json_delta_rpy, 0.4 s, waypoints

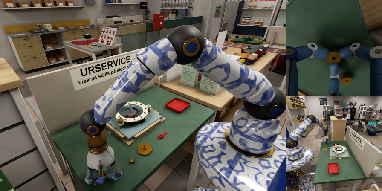R 376 437 9, 0 0 -100, 86 51 0, 20, tips 0 -19 131, 16 9 132, -15 8 131. Base. Camera 11 580 549, 63 -60 -49, -70 -72 -2

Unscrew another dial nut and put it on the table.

{"arm": {"position": {"x": 0.6, "y": -0.2, "z": -7.4}, "rotation": {"roll": 0.2, "pitch": -0.1, "yaw": -0.3}, "grip": 0.04, "thumb": {"thumb_x": 0.0, "thumb_y": 5.8, "thumb_z": -3.1}, "index": {"index_x": -8.1, "index_y": -5.0, "index_z": -5.2}, "middle": {"middle_x": 5.8, "middle_y": -4.2, "middle_z": -4.1}}}
